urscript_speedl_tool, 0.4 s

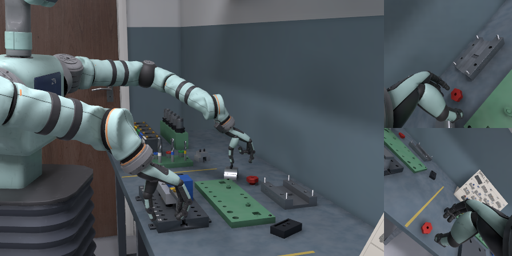R -53 345 851, 0 100 0, 98 0 20, 36, tips 13 15 105, 20 63 106, 5 64 105. L 160 410 1473, -2 100 -3, -98 -2 -19, 32, tips 13 -9 104, 13 -70 105, 6 -37 63. Base. Camera 500, 0 20 98, 100 1 0

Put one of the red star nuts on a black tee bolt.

speedl(in_tool([0.000, 0.000, 0.000, 0.00, 0.00, 0.00]), a=5) # right
rq_move(141) # right
set_thumb([0.000, 0.000, 0.000]) # right
set_index([0.000, 0.000, 0.000]) # right
set_middle([0.000, 0.000, 0.000]) # right
speedl(in_tool([-0.026, -0.096, 0.099, 0.03, -0.04, -0.07]), a=5) # left
rq_move(152) # left
set_thumb([0.000, 0.000, 0.000]) # left
set_index([0.000, 0.000, 0.000]) # left
set_middle([0.000, 0.000, 0.000]) # left
set_base([0.000, 0.000, 0.000])
